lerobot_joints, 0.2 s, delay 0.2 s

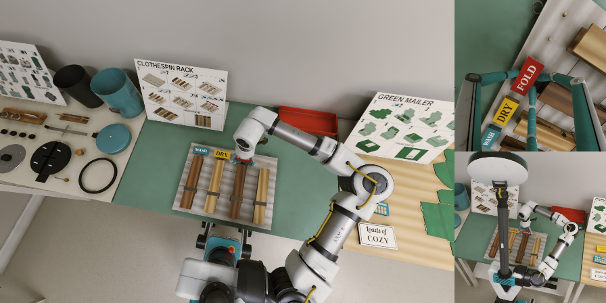R joints 127 28 -99 99 -75 88 69, 547 -18 855, 4 -2 -100, -100 0 -4, 32, tips 0 -31 199, 13 13 198, -13 13 197. Torso joints 151. Base. Camera 282 5 1634, 35 7 -93, 18 -98 0
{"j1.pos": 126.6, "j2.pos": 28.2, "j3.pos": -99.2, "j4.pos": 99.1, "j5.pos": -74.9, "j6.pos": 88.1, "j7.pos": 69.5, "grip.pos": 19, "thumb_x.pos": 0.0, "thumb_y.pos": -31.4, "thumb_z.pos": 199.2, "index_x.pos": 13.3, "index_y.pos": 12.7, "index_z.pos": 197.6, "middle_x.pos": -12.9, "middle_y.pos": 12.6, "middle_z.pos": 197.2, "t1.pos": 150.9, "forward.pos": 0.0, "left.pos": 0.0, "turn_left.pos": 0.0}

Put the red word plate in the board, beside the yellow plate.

{"j1.pos": 126.0, "j2.pos": 28.2, "j3.pos": -99.5, "j4.pos": 99.4, "j5.pos": -75.6, "j6.pos": 87.5, "j7.pos": 69.7, "grip.pos": 10, "thumb_x.pos": 0.0, "thumb_y.pos": -19.9, "thumb_z.pos": 196.9, "index_x.pos": 10.7, "index_y.pos": 5.0, "index_z.pos": 195.6, "middle_x.pos": -10.0, "middle_y.pos": 5.5, "middle_z.pos": 195.7, "t1.pos": 150.9, "forward.pos": 0.1, "left.pos": -0.1, "turn_left.pos": 0.0}
